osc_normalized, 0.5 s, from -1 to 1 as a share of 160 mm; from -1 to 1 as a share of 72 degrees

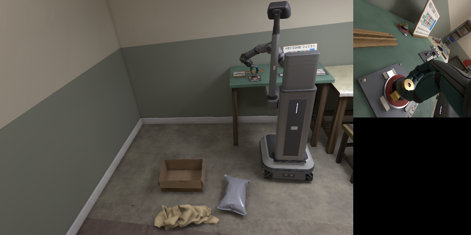R 376 268 50, 1 -3 -100, 30 -95 4, 21, tips 12 21 104, 20 55 105, 5 54 105. Base. Camera -1815 417 948, 81 27 -52, 22 -96 -16

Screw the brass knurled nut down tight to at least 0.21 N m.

[-0.002, -0.001, -0.001, -0.004, 0.003, -0.385, 0.42, -0.019, -0.064, 0.012, 0.006, 0.050, 0.012, 0.001, 0.025, 0.007, 0.000, 0.000, 0.000]
